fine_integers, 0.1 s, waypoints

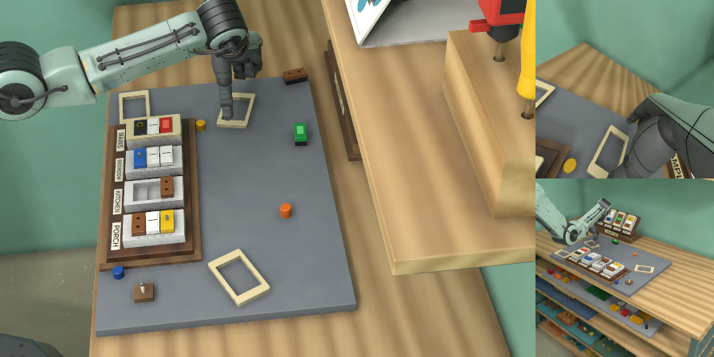R 699 146 72, 0 0 -100, 41 91 0, 77, tips 20 -10 148, 19 120 150, 8 52 89, -13 48 80. Camera 460 -1171 1071, 16 72 -68, 96 -26 -5
69910,14578,7150,-6632,-30697,-70,7688,1970,-979,14840,1943,11997,14998,780,5239,8946,-1331,4846,7973

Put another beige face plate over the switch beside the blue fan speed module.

69919,14583,4585,-6651,-30697,-68,7687,1978,-997,14880,1942,12191,14934,697,5238,8948,-1331,4846,8039
